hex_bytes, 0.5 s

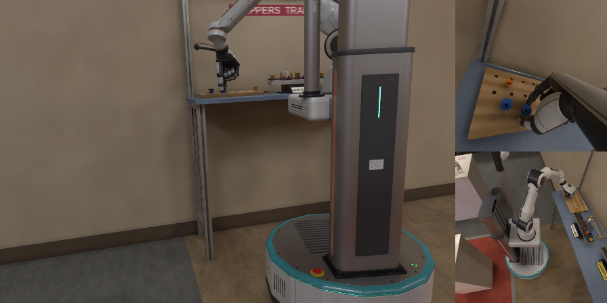R -17 38 1722, 1 100 5, 27 -5 96, 11, tips 31 43 177, 30 92 179, 8 57 91, -14 54 84, -30 53 77. Base. Camera 934, -1 21 98, 100 5 0

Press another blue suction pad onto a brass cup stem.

800800800800800800FFF7F283E7ED7F674F7D8800800800800800800800800800800800800
